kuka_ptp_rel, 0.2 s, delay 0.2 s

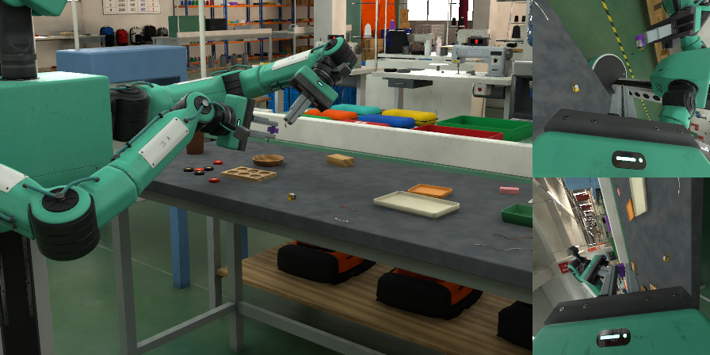R joints 75 -11 -73 98 42 -44 124, 418 383 200, 16 95 -26, -6 -26 -96, 16. L joints 75 97 -59 97 -35 107 -20, 370 512 205, -14 -74 -66, -55 -50 67, 2. Torso joints 482. Camera 1403 -721 458, -65 72 -24, 74 67 -1

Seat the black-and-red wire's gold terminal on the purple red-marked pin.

R: PTP_REL {A1 0.00, A2 -0.03, A3 -0.01, A4 -0.05, A5 0.01, A6 0.01, A7 -0.01}
R: GRIP(0.0)
L: PTP_REL {A1 -1.79, A2 -0.53, A3 -0.51, A4 4.11, A5 2.53, A6 -5.99, A7 7.78}
L: GRIP(0.0)
